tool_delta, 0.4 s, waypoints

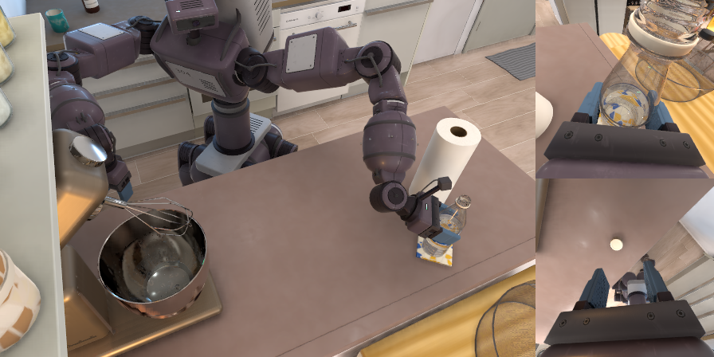R -393 742 613, 0 100 1, -95 -1 32, 55. L 443 760 516, 90 35 -25, -26 0 -97, 61. Camera 1783, 0 75 66, 100 0 0

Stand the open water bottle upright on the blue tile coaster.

R500500500 L494499503500500500495
